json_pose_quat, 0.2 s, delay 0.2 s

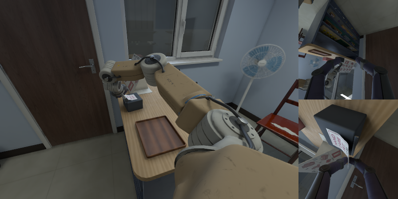R 569 -593 974, 40 -66 -64, 50 74 -45, 0, tips 0 -7 146, 0 5 146. L 535 109 987, 10 -80 -59, 96 24 -16, 38, tips 0 27 146, 0 -27 147. Base. Head -60 30. Camera 73 -79 1346, 43 -75 -51, -87 -50 0
{"right": {"position": [0.569, -0.593, 0.974], "rotation": [0.286, 0.179, 0.889, -0.311], "gripper": 0.000, "thumb": [0.000, -0.007, 0.146], "index": [0.000, 0.005, 0.146]}, "left": {"position": [0.535, 0.109, 0.987], "rotation": [0.305, 0.521, 0.725, -0.332], "gripper": 0.038, "thumb": [0.000, 0.027, 0.146], "index": [0.000, -0.027, 0.147]}, "base": [0.000, 0.000, 0.000], "head": [-1.047, 0.532]}

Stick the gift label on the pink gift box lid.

{"right": {"position": [0.558, -0.610, 1.038], "rotation": [0.286, 0.179, 0.888, -0.312], "thumb": [0.000, -0.001, 0.143], "index": [0.000, -0.001, 0.144]}, "left": {"position": [0.534, 0.110, 0.987], "index": [0.000, -0.027, 0.146]}, "head": [-1.045, 0.533]}
